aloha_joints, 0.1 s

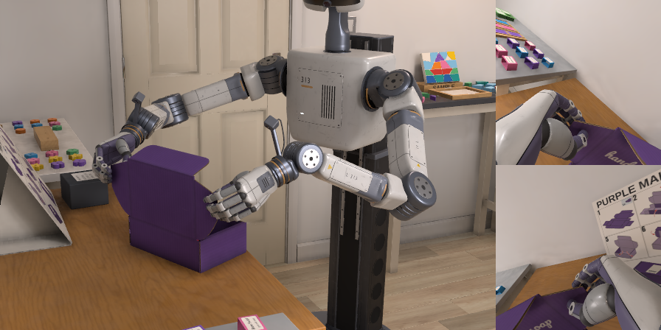R joints 64 42 -62 87 40 -33 107, 748 -144 1006, 43 80 -43, 88 -48 -2, 19, tips 15 31 124, 21 65 125, 4 65 125, -13 63 121, -28 65 109. L joints 44 31 -28 91 36 -48 85, 738 172 1005, 47 -77 -44, -85 -52 2, 9, tips 16 -38 122, 21 -59 124, 4 -64 124, -13 -63 122, -27 -65 109. Torso joints 649. Base. Camera 1713 1162 1493, -71 -64 -28, -67 74 0
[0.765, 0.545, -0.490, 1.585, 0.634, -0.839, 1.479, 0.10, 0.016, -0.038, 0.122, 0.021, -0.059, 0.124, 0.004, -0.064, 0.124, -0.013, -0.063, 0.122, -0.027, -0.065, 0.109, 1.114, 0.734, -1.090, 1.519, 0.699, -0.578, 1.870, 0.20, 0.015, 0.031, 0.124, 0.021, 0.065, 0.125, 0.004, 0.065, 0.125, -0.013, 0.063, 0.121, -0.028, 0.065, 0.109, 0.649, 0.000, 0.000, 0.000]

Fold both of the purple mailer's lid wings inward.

[0.765, 0.545, -0.489, 1.585, 0.635, -0.839, 1.479, 0.14, 0.015, -0.030, 0.125, 0.021, -0.060, 0.126, 0.004, -0.062, 0.125, -0.013, -0.059, 0.122, -0.027, -0.060, 0.109, 1.114, 0.735, -1.091, 1.518, 0.701, -0.577, 1.869, 0.13, 0.015, 0.033, 0.124, 0.021, 0.060, 0.125, 0.004, 0.059, 0.125, -0.013, 0.059, 0.121, -0.028, 0.061, 0.109, 0.649, 0.000, 0.000, 0.000]
